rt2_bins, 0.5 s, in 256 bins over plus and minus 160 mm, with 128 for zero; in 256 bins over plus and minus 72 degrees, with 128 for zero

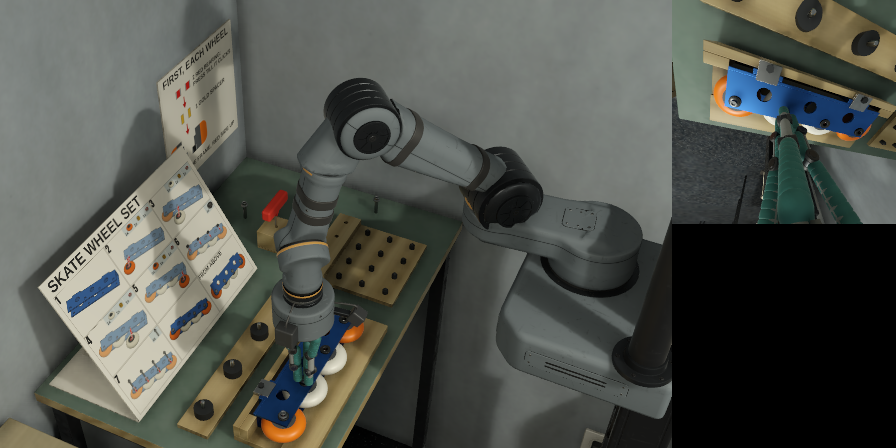R 452 229 66, 0 -1 -100, 88 -48 0, 7. Base. Camera -27 1135 1304, 32 -68 -66, -90 -43 1

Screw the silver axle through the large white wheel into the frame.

0 128 129 128 128 127 25 255 128 128 128
